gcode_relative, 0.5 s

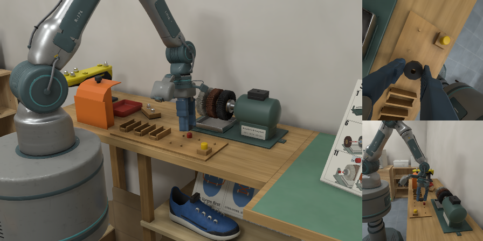R 449 -149 58, -15 -17 -97, -95 -26 19, 40. Base. Camera -480 -954 569, 70 62 -37, 65 -76 -3

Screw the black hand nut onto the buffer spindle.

G91 G1 X41.2 Y35.2 Z17.1 A-16.9 B20.8 C17.6 S1.0
